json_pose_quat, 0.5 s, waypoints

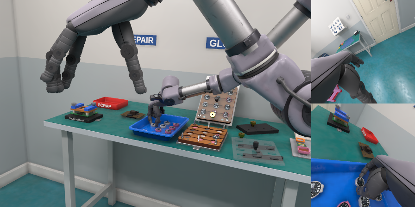R 547 -545 19, 0 0 -100, 53 -85 0, 14, tips 15 26 124, 22 65 126, 5 44 74, -11 40 66, -27 38 59. L 579 258 347, 0 0 -100, -100 0 0, 96, tips 15 12 123, 26 -105 124, 5 -106 125, -16 -106 122, -40 -102 103. Base. Camera 475 636 421, 6 -97 -25, -100 -7 4
{"right": {"position": [0.547, -0.545, 0.019], "rotation": [0.000, 0.961, 0.276, 0.002], "gripper": 0.014, "thumb": [0.015, 0.026, 0.124], "index": [0.022, 0.065, 0.126], "middle": [0.005, 0.044, 0.074], "ring": [-0.011, 0.040, 0.066], "little": [-0.027, 0.038, 0.059]}, "left": {"position": [0.579, 0.258, 0.347], "rotation": [0.000, 0.707, -0.707, 0.000], "gripper": 0.096, "thumb": [0.015, 0.012, 0.123], "index": [0.026, -0.105, 0.124], "middle": [0.005, -0.106, 0.125], "ring": [-0.016, -0.106, 0.122], "little": [-0.040, -0.102, 0.103]}, "base": [0.000, 0.000, 0.000]}

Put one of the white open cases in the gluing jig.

{"right": {"position": [0.511, -0.537, 0.069], "rotation": [0.001, 0.946, 0.324, 0.002], "gripper": 0.000, "thumb": [0.015, 0.037, 0.122], "index": [0.021, 0.054, 0.123], "middle": [0.005, 0.044, 0.069], "ring": [-0.011, 0.040, 0.061], "little": [-0.027, 0.038, 0.056]}}
